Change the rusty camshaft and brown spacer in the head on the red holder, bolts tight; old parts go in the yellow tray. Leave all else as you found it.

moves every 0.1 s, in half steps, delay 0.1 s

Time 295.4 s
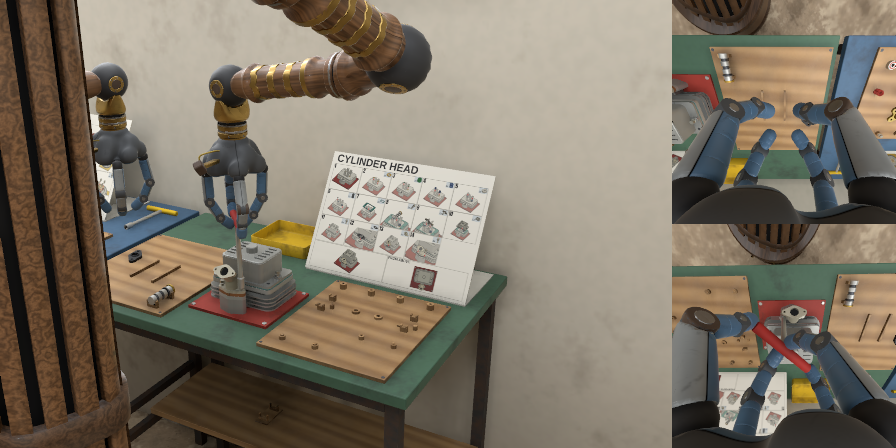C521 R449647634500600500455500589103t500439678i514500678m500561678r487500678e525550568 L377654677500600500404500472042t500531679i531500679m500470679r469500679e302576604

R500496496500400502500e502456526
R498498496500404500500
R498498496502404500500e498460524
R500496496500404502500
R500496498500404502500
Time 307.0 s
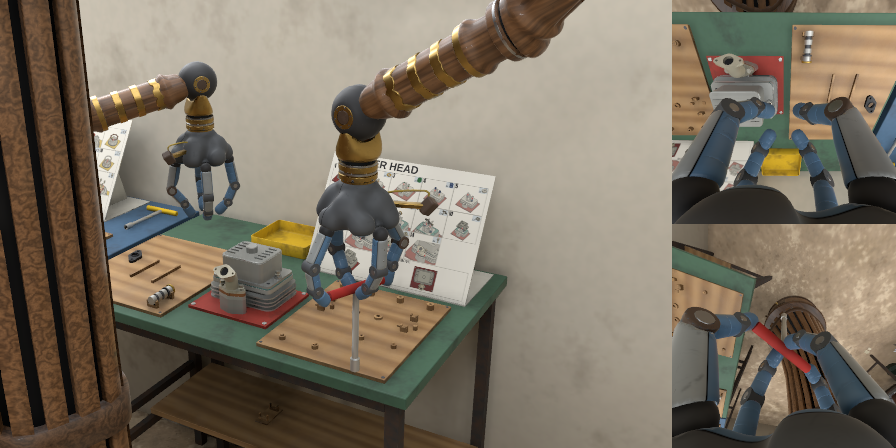C521 R512638527500600500414500449103t500439678i514499678m500561678r487500678e568505466 L434650660500600500404500472042t500531679i531500679m500470679r469500679e341598617

R549514417498536500500e454500359 L592502473e588530505
R539510431498530500500e452504377 L574514479
R529506448500522498500e459502413 L554534485
R516504468500514498500e475500452 L532544492
R504500488 L510544498
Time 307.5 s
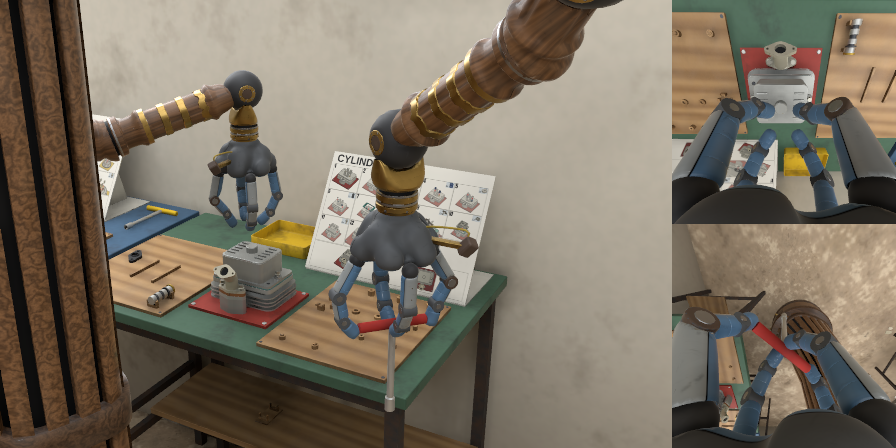C521 R522641510499600500404499472103t500439678i514499678m500561678r487500678e557505437 L453656653499600500404499472042t500531679i531500679m500470679r469500679e358603616

L500532502
L496516502
L496504500
hold
hold
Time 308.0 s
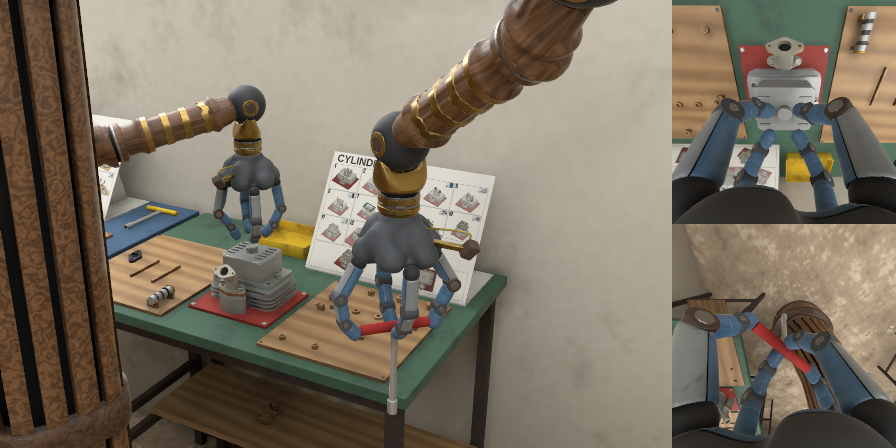C521 R522641510500600500404500472103t500439678i514499678m500561678r487500678e556505437 L454661654500600500404500472042t500531679i531500679m500470679r469500679e357603616

hold
hold
hold
hold
hold
R496498504 L494502502
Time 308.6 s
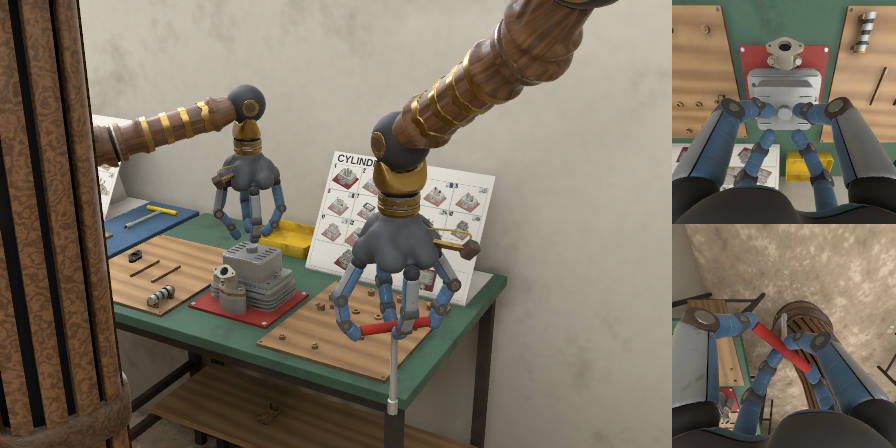C521 R522641510500600500404500472103t500439678i514499678m500561678r487500678e557505437 L454661654500600500404500472042t500531679i531500679m500470679r469500679e357603616

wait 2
R496498500
hold
L498500500
L498510500
L498522502
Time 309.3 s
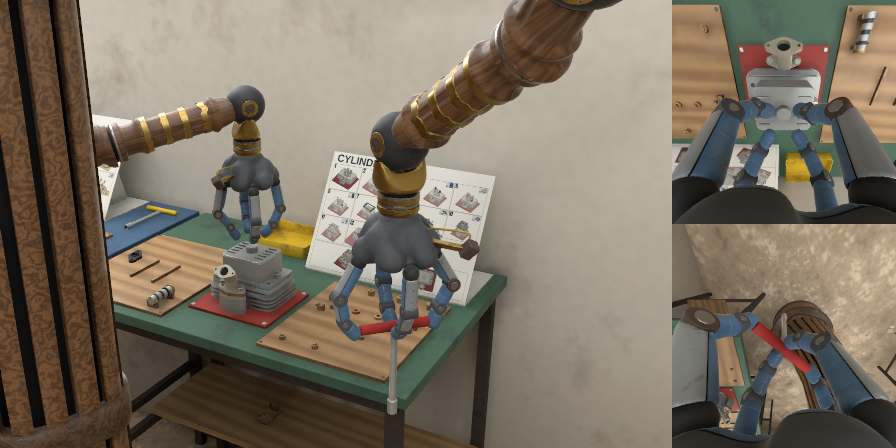C521 R522641510500600500404500472103t500439678i514499678m500561678r487500678e557506437 L453662654500600500404500472042t500531679i531500679m500470679r469500679e357603616

L498526502
L498522500
L496520498
L496518498
L496512500
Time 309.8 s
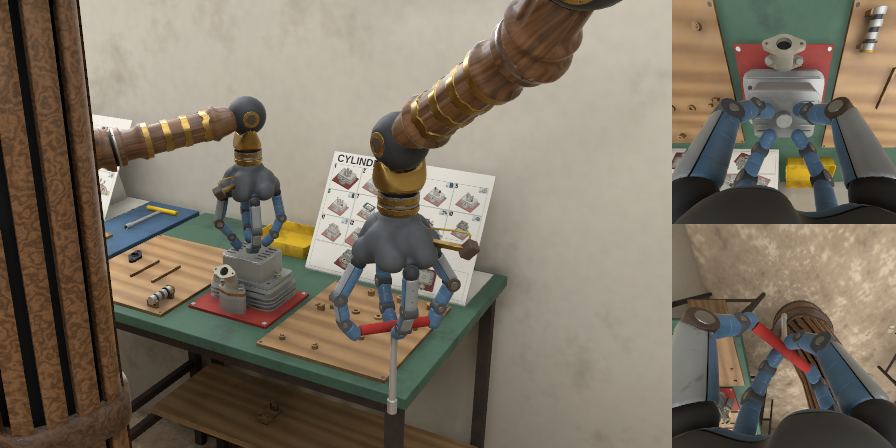C521 R522641510500600500404500472103t500439678i514499678m500561678r487500678e557506437 L453668654500600500404500472042t500531679i531500679m500470679r469500679e357604615

hold
hold
Lt500495500i495500500m500504500r505500500
Lt500489500i490500500m500510500r510500500
Lt500488500i488500500m500511500r512500500
L498500500t500488500i488500500m500512500r512500500
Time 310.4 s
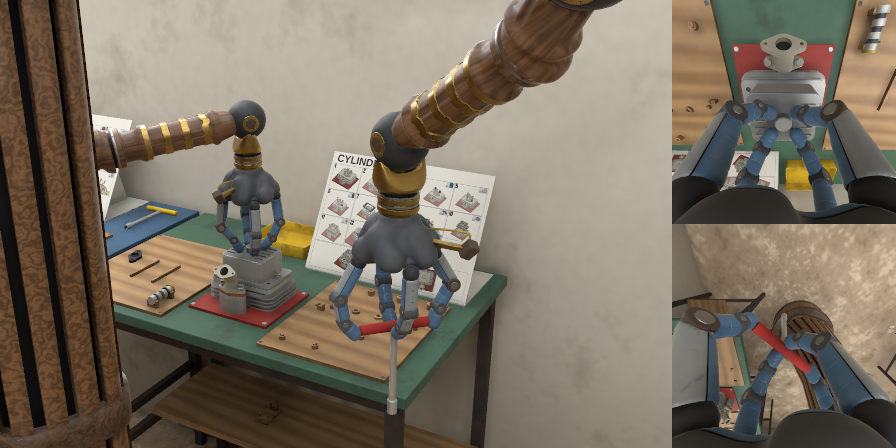C521 R522641510500600500404500472103t500439678i514499678m500561678r487500678e557506437 L453669654500600500404500472024t500521679i523499679m500477679r477500679e357604615

Lt500497500i489501500m500511500r511500500
Lt500491494i487500492m500513492r512500492
Lt500480486i473500480m500527480r526500480
Lt500473481i465500471m500535471r535500471
L498496500i464500473m500536473r535500473
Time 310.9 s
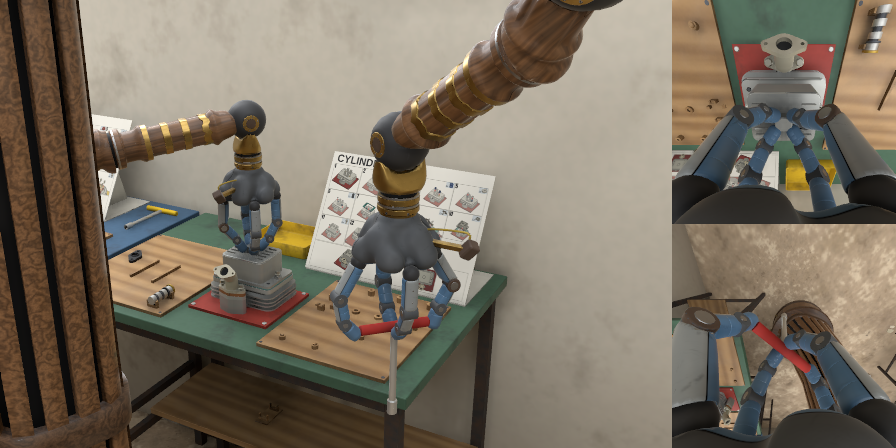C521 R522641510500600500404500472103t500439678i514499678m500561678r487500678e557506437 L453669654500600500404500472019t500518678i520499678m501480678r481500678e357604615

L498486500
L496478500
L496472500
L498472500e502498508
L498482498e502498508
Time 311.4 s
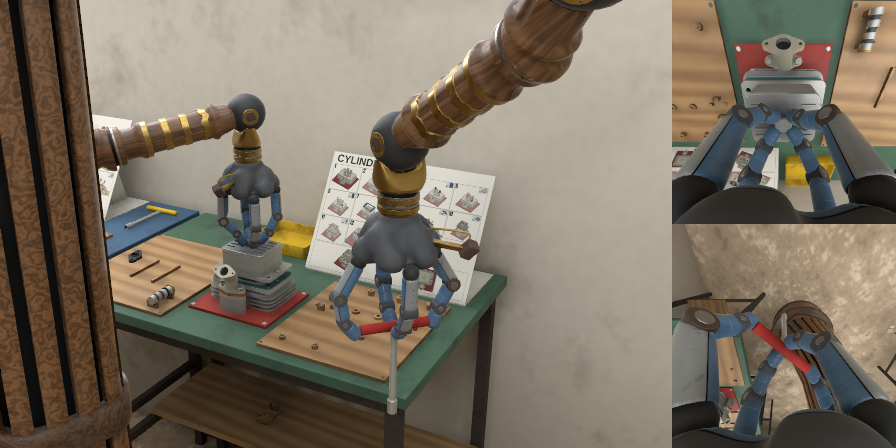C521 R522641510500600500404500472103t500439678i514499678m500561678r487500678e557506437 L453664654500600500404500472018t500518678i519499678m501480678r481500678e357603616

Le504502502
L498496500
hold
hold
hold
L496474500
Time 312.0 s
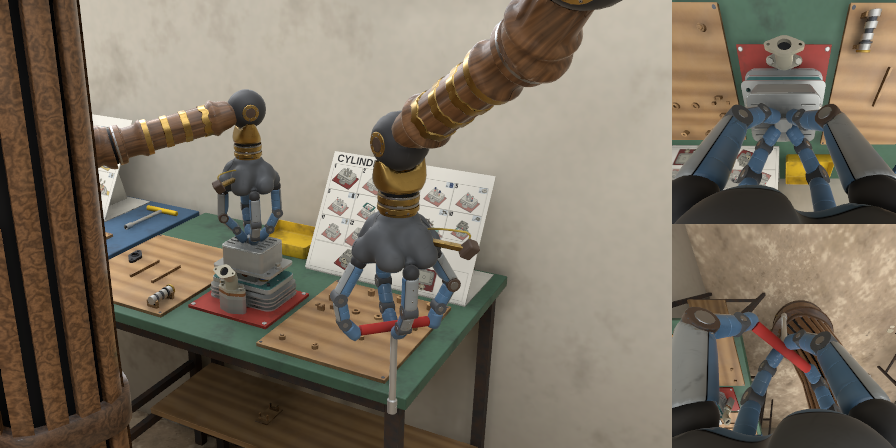C521 R522641510500600500404500472103t500439678i514499678m500561678r487500678e557506437 L454664654500600500404500472018t500518678i519499678m500480678r481500678e357603616

L496450500
L498434500
L502432496
L516442478e528504500
L533462457i465502474r534499475e538508493
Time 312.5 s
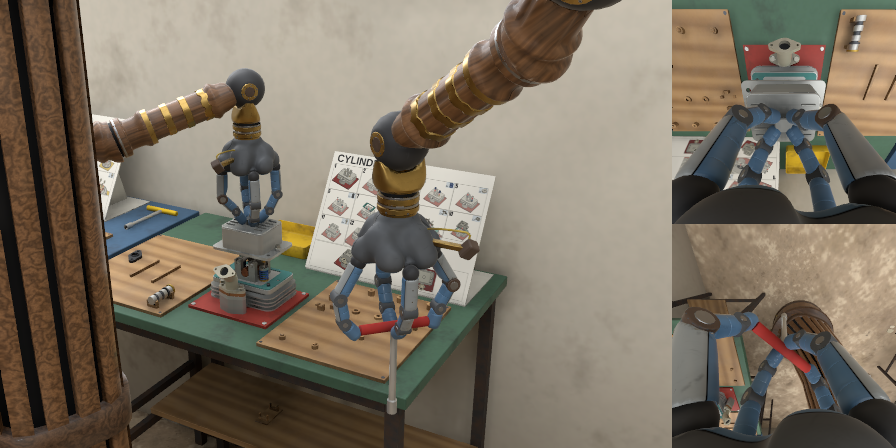C521 R522641510500600500404500472103t500439678i514499678m500561678r487500678e557506437 L454649654500600500404500472018t500518678i519499678m500480678r481500678e361604616

L551494439
L563518425
L569526417
L569528417
L567528417e569518417
